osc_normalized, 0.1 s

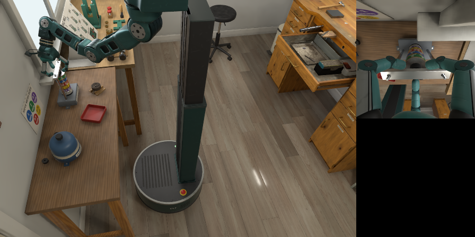R 568 -222 195, 2 -1 -100, -46 -89 0, 50, tips 0 -31 136, 27 16 136, -33 19 142. Base. Camera 83 871 1048, -10 -63 -77, -99 13 2

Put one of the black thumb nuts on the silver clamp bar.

[0.000, 0.000, 0.042, 0.000, 0.000, 0.000, 0.35, 0.000, 0.000, 0.000, 0.000, 0.000, 0.000, 0.016, -0.010, -0.009, 0.000, 0.000, 0.000]
